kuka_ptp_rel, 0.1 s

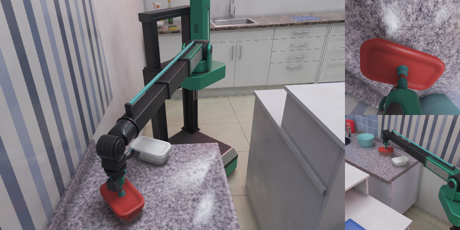R joints 64 89 265 277 0 -89 0, 502 -916 64, 0 0 -100, 89 45 0, 0. Torso joints 533. Camera 1052 -1168 673, -64 59 -49, 70 71 -6

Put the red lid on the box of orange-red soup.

PTP_REL {A1 0.00, A2 -0.16, A3 0.1, A4 0.1, A5 0.00, A6 0.15, A7 0.00}
